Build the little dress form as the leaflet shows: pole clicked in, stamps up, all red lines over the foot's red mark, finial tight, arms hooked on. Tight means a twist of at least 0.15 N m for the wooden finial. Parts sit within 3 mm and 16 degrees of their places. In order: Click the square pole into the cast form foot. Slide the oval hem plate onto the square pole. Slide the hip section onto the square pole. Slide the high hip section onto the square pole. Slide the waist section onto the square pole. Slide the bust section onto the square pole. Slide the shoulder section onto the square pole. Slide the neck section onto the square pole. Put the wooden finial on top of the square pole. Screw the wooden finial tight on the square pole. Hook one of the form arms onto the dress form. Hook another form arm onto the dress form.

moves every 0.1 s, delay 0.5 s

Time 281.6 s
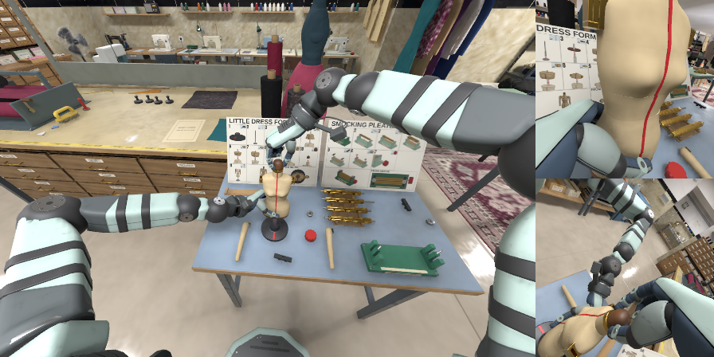C545 R510573335500600500401500487009t509525605i517555605m505537558r492535552e571523277 L512619334583553485482500402055t513491605i518422607m504425606r489426602e405571291 E505544

Rt491499500i508500500
Rt485503500i513496500
Rt485507500i514493500
Rt492508499i508492499
Rt502511499i500490498
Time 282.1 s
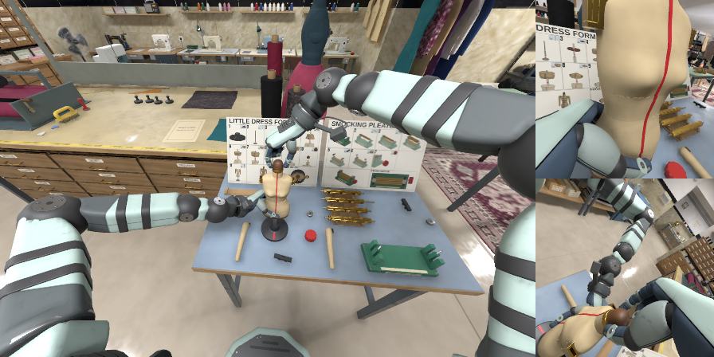C545 R510573335500600500401500487015t514521605i512560605m505537558r492535552e571523277 L512619334583553485482500402054t512491604i518423607m503426606r490426602e405571291 E505544

Rt509514499i493487497
Rt511513498i493487496
Rt511508499i494491497
Rt512508499
Rt512508498i494491496 Lt500486499m501508500r500502500
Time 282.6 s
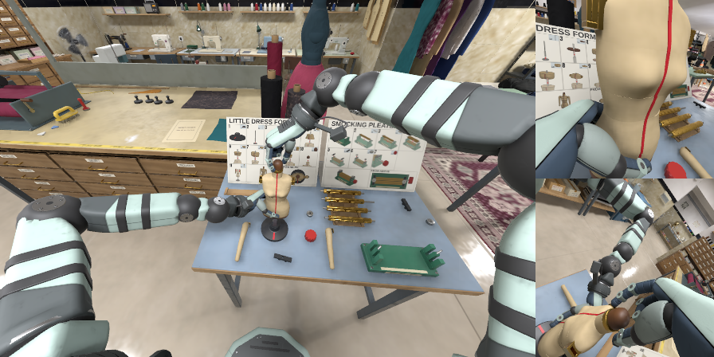C545 R510573335500600500401500487009t498525605i528555605m505537558r492535552e571523277 L512619334583553485482500402054t512491604i518423607m503426605r490427602e405571291 E505544

Rt512509497i493491496
Rt512510496i493490496
Rt513512496i494489496
Ri495488496
Rt510514495
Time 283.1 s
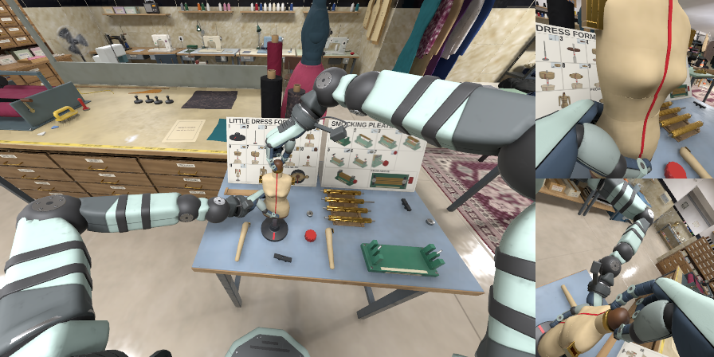C545 R510573335500600500401500487004t502528605i524552605m505537558r492535552e571523277 L512619334583553485482500402054t512491604i518423607m503426605r490427602e405571291 E505544

hold
Rt503498500i498502500
Rt502495500i499505500
Rt500495500
Rt494497500i505502500
